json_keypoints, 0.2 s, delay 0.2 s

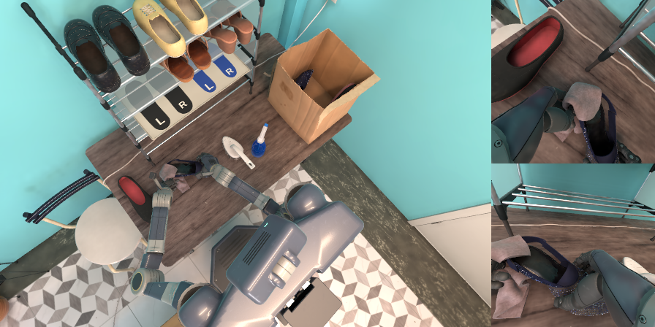R 526 -117 33, 23 37 -90, 85 -53 0, 73, tips 25 5 126, 20 93 126, 3 93 125, -14 91 121, -28 91 109. L 560 5 57, 10 -79 -60, -52 -56 65, 0, tips 22 -65 113, 21 -83 127, 5 -38 120, -12 -65 122, -27 -67 110. Base. Camera 121 68 1467, 18 -24 -95, -69 -72 5
{"right": {"points": [498.1, -161.3, 140.5, 486.5, -92.3, 32.5, 565.6, -141.8, 32.6], "thumb": [24.5, 4.8, 126.2], "index": [19.8, 92.9, 125.8], "middle": [2.7, 93.3, 125.3], "ring": [-13.6, 90.8, 121.1], "little": [-27.6, 90.7, 108.7]}, "left": {"points": [547.8, 100.3, 128.6, 554.9, -0.5, 63.1, 565.3, 10.6, 50.1], "thumb": [22.1, -65.3, 112.8], "index": [21.1, -82.7, 127.1], "middle": [5.0, -38.2, 120.2], "ring": [-12.2, -64.8, 121.8], "little": [-27.3, -66.8, 109.5]}, "base": [0.0, 0.0, 0.000]}

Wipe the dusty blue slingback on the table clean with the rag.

{"right": {"points": [497.5, -166.3, 144.7, 484.8, -102.2, 36.7, 555.6, -136.3, 36.7], "thumb": [21.6, 47.9, 119.3], "index": [20.1, 66.4, 125.1], "middle": [4.0, 79.8, 124.3], "ring": [-12.6, 84.1, 121.1], "little": [-28.0, 91.2, 108.2]}, "left": {"points": [529.4, 112.8, 135.0, 535.1, 13.2, 67.6, 547.4, 23.8, 56.0], "thumb": [20.7, -75.8, 104.2], "index": [20.0, -70.0, 126.4], "middle": [5.5, -34.5, 117.7], "ring": [-12.2, -65.2, 121.8], "little": [-27.2, -67.1, 109.5]}, "base": [0.0, -0.2, 0.000]}
